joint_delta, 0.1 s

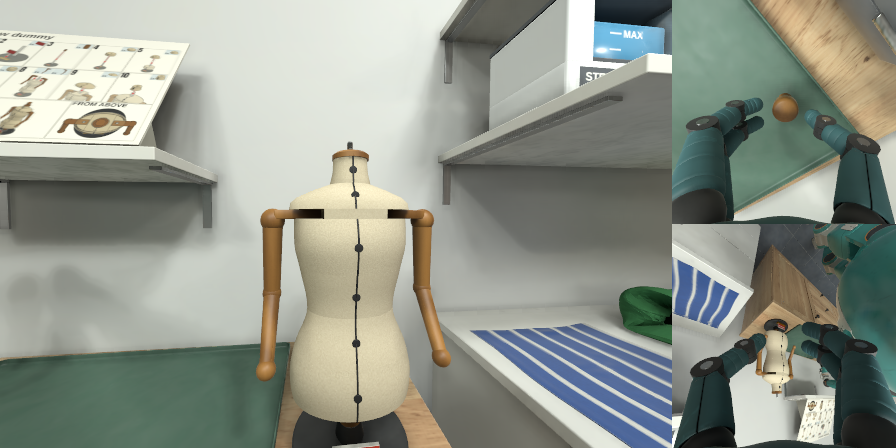R joints 144 136 -96 129 -46 99 66, 210 -350 1196, 24 45 -86, -87 50 2, 39, tips 0 -29 145, 12 27 147, -12 27 147. L joints 59 79 -77 36 -67 73 27, 404 701 863, 1 0 -100, 50 86 0, 46, tips 0 32 146, 12 -31 146, -12 -31 146. Torso joints 489. Base. Head 10 2. Camera 197 16 1117, 98 18 -3, 18 -98 0

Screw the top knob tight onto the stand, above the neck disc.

R500500500500500500500501t500500500i500500500m500500500 L491478498475500491503499t500499500i500500500m500499500 B500500500 E499500
